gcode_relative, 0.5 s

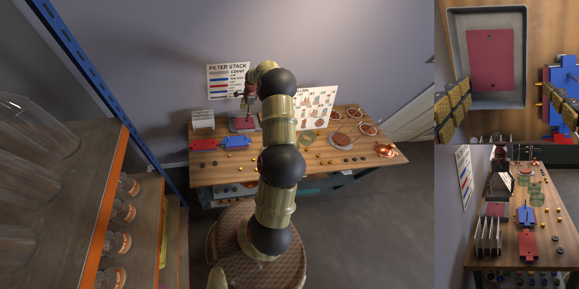R 702 -273 151, 1 0 -100, -97 25 -1, 109. Base. Camera 48 163 925, 52 -19 -83, -34 -94 0

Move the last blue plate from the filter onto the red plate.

G91 G1 X-82.6 Y73.7 Z0.0 A0.3 B0.1 C1.4 S95.2
